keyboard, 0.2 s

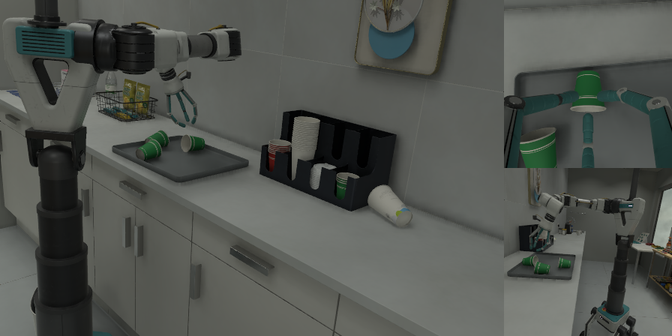R -224 455 1937, 35 89 29, 21 23 -95, 30, tips 0 -21 200, 18 11 199, -19 11 200. Base. Camera 1486, 2 31 95, 100 -8 0

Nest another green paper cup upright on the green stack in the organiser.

> d1 f9 x1
